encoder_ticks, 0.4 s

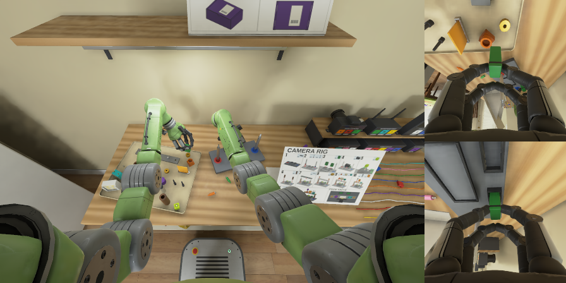R joints -16 42 0 52 110 115 139, 660 -168 923, 15 -50 -85, 96 29 0, 13, tips 18 -14 145, 18 15 145, -18 5 142, -18 -5 142. L joints 5 17 53 32 83 -141 -138, 574 125 988, -13 -46 -88, 96 -27 0, 13, tips 18 14 145, 18 -15 145, -18 -4 141, -18 5 141. Torso joints 785. Base. Head 0 52. Camera 109 2 1625, 61 0 -79, 0 -100 0
1866,2530,2051,2643,3303,3353,3628,13,18,-14,145,18,15,145,-18,5,142,-18,-5,142,2100,2240,2650,2408,2990,445,479,13,18,14,145,18,-15,145,-18,-4,141,-18,5,141,785,0,0,2048,2048,2640

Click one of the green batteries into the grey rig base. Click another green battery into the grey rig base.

1866,2529,2051,2644,3302,3353,3628,17,18,-17,146,18,18,146,-18,6,142,-18,-6,142,2100,2238,2652,2408,2990,444,480,0,18,-16,127,18,28,117,-18,27,119,-18,-27,118,785,0,0,2048,2049,2640
